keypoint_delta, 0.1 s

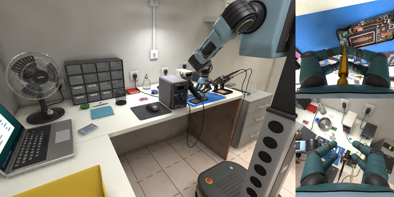R 574 46 1217, -51 77 39, 62 0 79, 35, tips 19 -26 131, 19 26 131, -19 26 131, -19 -26 131. L 419 426 1100, 0 100 -1, -96 0 -29, 4, tips 19 10 109, 19 -10 109, -19 -5 108, -19 6 107. Base. Camera 1214, -1 39 92, 100 2 0

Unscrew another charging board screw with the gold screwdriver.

R500500500503500504498500497t500500500i500500500m500500500r500499500 L499502500505499500496499499t500494496i500509494m500506496r500494496 B500500500
